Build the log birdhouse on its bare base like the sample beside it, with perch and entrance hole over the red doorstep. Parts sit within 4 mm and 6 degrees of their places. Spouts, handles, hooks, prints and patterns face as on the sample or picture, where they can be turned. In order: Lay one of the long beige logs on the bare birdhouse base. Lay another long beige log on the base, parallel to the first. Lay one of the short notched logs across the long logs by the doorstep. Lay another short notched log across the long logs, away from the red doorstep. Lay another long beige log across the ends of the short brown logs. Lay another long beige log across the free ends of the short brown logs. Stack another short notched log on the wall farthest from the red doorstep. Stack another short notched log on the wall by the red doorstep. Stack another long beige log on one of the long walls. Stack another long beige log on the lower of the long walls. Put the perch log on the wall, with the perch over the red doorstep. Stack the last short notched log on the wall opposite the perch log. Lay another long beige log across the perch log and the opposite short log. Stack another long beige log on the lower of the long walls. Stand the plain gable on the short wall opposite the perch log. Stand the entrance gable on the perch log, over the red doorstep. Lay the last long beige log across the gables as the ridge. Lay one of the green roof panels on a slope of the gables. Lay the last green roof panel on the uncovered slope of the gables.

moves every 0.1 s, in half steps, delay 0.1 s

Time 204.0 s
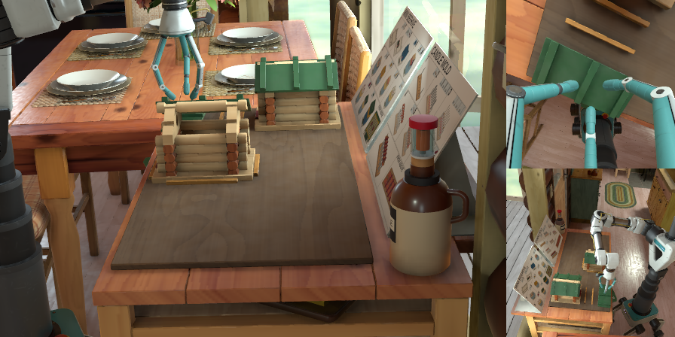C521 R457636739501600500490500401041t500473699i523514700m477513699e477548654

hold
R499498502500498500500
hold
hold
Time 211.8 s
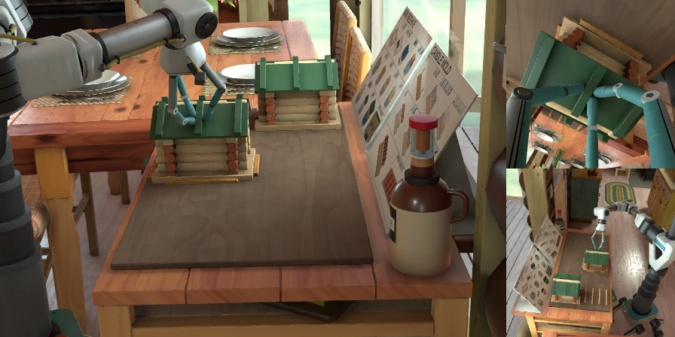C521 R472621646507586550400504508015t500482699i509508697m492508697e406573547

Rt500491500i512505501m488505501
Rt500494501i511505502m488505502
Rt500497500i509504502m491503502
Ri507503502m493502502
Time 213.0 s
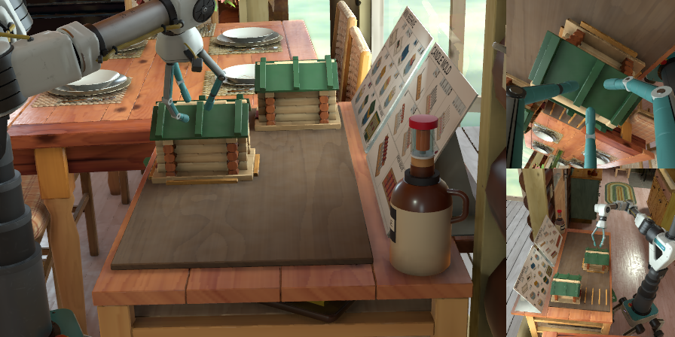C521 R471612642507588547400504508041t500474699i524514700m476514700e407573547

R493380474476500504500
R492380479474500505500
R495396485476498504500
R494418491479498503500
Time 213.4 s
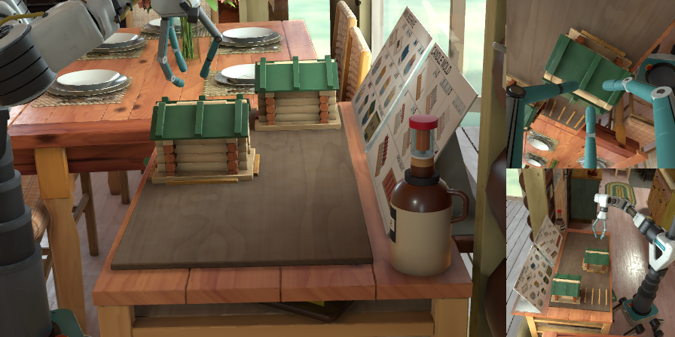C521 R471594637505594534400503507040t500474699i523513699m477513700e419567551

R496448495
R496474500493500500500
R496490500
R497496501
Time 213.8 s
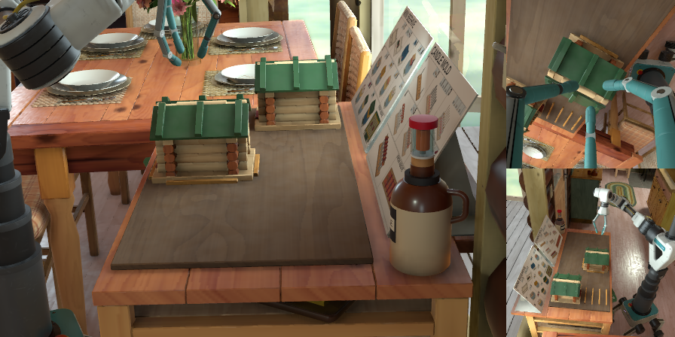C521 R470588636504596529400503507040t500474699i523513699m477513700e424563553

hold
hold
hold
hold
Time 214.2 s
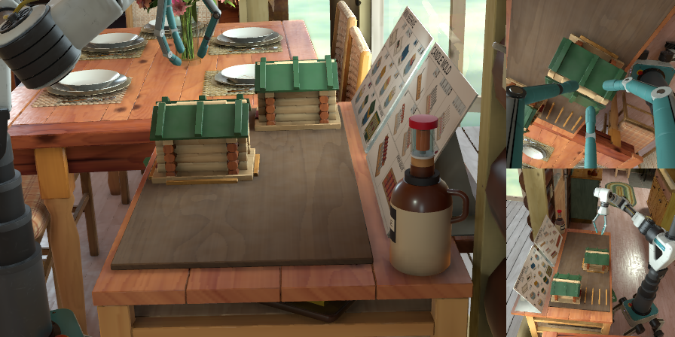C521 R470588636504596529400503507040t500474699i523513699m477513700e424563553

hold
hold
hold
hold
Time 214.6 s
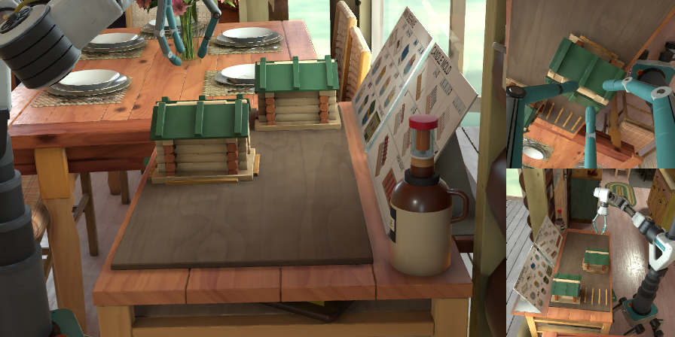C521 R470588636504596529400503507040t500474699i523513699m477513700e424563553

done
